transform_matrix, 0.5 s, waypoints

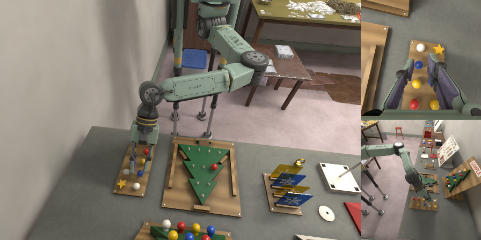R 822 -307 823, 52 -19 -83, -7 -98 18, 28. Camera 1128 -213 1392, -66 7 -74, 6 100 4
matrix: 0.851 -0.070 0.521 0.822 0.036 -0.981 -0.190 -0.307 0.524 0.181 -0.832 0.823; gripper: 0.028

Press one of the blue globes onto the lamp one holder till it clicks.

matrix: 0.850 -0.073 0.521 0.822 0.035 -0.980 -0.194 -0.307 0.525 0.184 -0.831 0.811
